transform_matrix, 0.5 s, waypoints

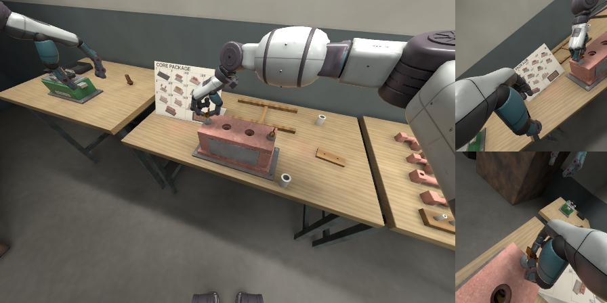R 746 88 201, 0 0 -100, 8 100 0, 6, tips 24 39 133, 27 74 135, 9 55 79. L 707 461 382, -1 -1 -100, -87 49 0, 69, tips 21 -13 153, 29 -103 155, 6 -103 155. Base. Head 0 51. Camera 209 -1 615, 63 0 -78, 0 -100 0
right matrix: -0.997 0.078 -0.001 0.746 0.078 0.997 -0.005 0.088 0.001 -0.005 -1.000 0.201; gripper: 0.006; thumb: 0.024 0.039 0.133; index: 0.027 0.074 0.135; middle: 0.009 0.055 0.079
left matrix: -0.494 -0.870 -0.006 0.707 -0.870 0.494 -0.009 0.461 0.011 0.001 -1.000 0.382; gripper: 0.069; thumb: 0.021 -0.013 0.153; index: 0.029 -0.103 0.155; middle: 0.006 -0.103 0.155
base: 0.000 0.000 0.000
head: 0.000 0.891

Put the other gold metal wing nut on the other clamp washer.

right matrix: -0.997 0.078 0.001 0.746 0.078 0.997 -0.004 0.089 -0.001 -0.004 -1.000 0.200; gripper: 0.000; thumb: 0.025 0.045 0.130; index: 0.029 0.065 0.130; middle: 0.009 0.055 0.078
left matrix: -0.492 -0.871 -0.006 0.706 -0.871 0.492 -0.004 0.461 0.006 0.003 -1.000 0.382
